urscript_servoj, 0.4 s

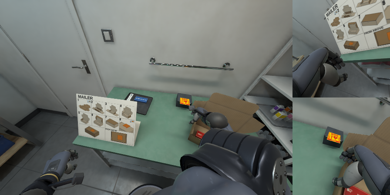R joints -40 16 51 142 23 -76 51, 266 -504 928, 30 3 -95, 43 -90 11, 58, tips 15 10 125, 21 83 125, 4 83 125, -13 84 122, -27 86 109. L joints 30 55 -61 141 6 -75 65, 420 147 922, 24 -5 -97, -95 20 -24, 18, tips 15 -30 124, 21 -63 125, 4 -63 125, -12 -64 122, -27 -66 109. Torso joints 723. Base. Head -34 42. Camera 119 -48 1442, 62 -42 -67, -56 -83 0
servoj([-0.6908, 0.2804, 0.8961, 2.4802, 0.3963, -1.3219, 0.8880]) # right
rq_move(100) # right
set_thumb([0.015, 0.010, 0.125]) # right
set_index([0.021, 0.083, 0.125]) # right
set_middle([0.004, 0.083, 0.125]) # right
set_ring([-0.013, 0.084, 0.122]) # right
set_little([-0.027, 0.086, 0.109]) # right
servoj([0.5240, 0.9633, -1.0674, 2.4632, 0.1130, -1.3028, 1.1428]) # left
rq_move(207) # left
set_thumb([0.015, -0.030, 0.124]) # left
set_index([0.021, -0.063, 0.125]) # left
set_middle([0.004, -0.063, 0.125]) # left
set_ring([-0.012, -0.064, 0.122]) # left
set_little([-0.027, -0.066, 0.109]) # left
set_torso([0.723])
set_base([0.000, 0.000, 0.0000])
set_head([-0.5998, 0.7297])

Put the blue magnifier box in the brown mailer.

servoj([-0.3363, 0.5045, 0.4965, 2.3801, 0.1679, -1.6009, 1.0093]) # right
rq_move(99) # right
set_index([0.021, 0.084, 0.125]) # right
set_middle([0.004, 0.084, 0.125]) # right
set_ring([-0.013, 0.085, 0.122]) # right
servoj([0.5265, 0.9609, -1.0671, 2.4632, 0.1160, -1.3064, 1.1412]) # left
rq_move(206) # left
set_little([-0.027, -0.065, 0.109]) # left
set_base([0.000, 0.000, -0.0003])
